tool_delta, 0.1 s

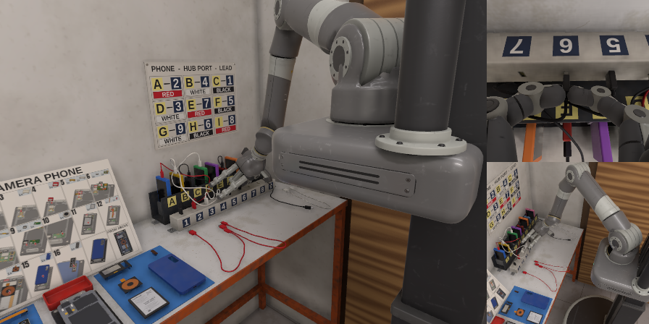R -36 416 1136, -44 80 41, -73 -5 -68, 1, tips 0 -15 157, 30 125 157, 0 9 160, -30 124 157. Base. Camera 1267, -1 27 96, 100 4 0

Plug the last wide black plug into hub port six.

R504500506500500500499t500513493i500501499m500478486r500502498 B500500500
